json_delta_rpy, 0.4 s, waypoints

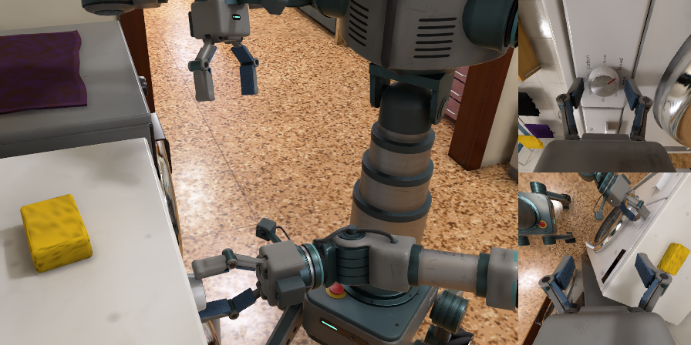R 363 -143 959, 26 30 -92, 96 3 28, 96. L 544 -49 775, 81 -58 0, 0 0 -100, 68. Camera 889 290 1278, -68 -49 -55, -59 81 0

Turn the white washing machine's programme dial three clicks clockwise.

{"right": {"position": {"x": -0.1, "y": -0.4, "z": 0.0}, "rotation": {"roll": 0.0, "pitch": -0.1, "yaw": 0.0}}, "left": {"position": {"x": -20.2, "y": 13.6, "z": 0.0}, "rotation": {"roll": 0.1, "pitch": 0.1, "yaw": 0.0}, "grip": 1.00}}
